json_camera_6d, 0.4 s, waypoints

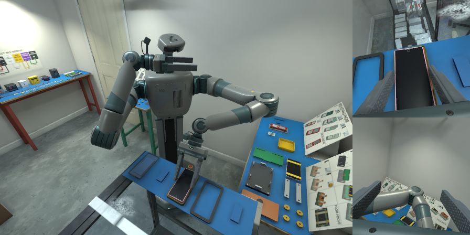R 69 -235 731, 100 2 6, 4 51 -86, 128. L 34 285 746, -29 95 -10, -85 -21 48, 73. Base. Camera 688, -2 -84 -55
{"right": {"position": [0.069, -0.235, 0.731], "rotation": [0.047, -0.858, -0.512, 0.041, 0.514, -0.857], "gripper": 0.128}, "left": {"position": [0.034, 0.285, 0.746], "rotation": [-0.438, -0.223, -0.871, -0.850, -0.211, 0.482], "gripper": 0.073}, "base": [0.000, 0.000, 0.000]}

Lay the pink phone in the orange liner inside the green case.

{"right": {"position": [0.069, -0.236, 0.731], "rotation": [0.046, -0.858, -0.511, 0.041, 0.513, -0.857], "gripper": 0.128}, "left": {"position": [0.032, 0.290, 0.747], "rotation": [-0.427, -0.256, -0.868, -0.851, -0.210, 0.481], "gripper": 0.068}, "base": [0.000, 0.000, 0.000]}
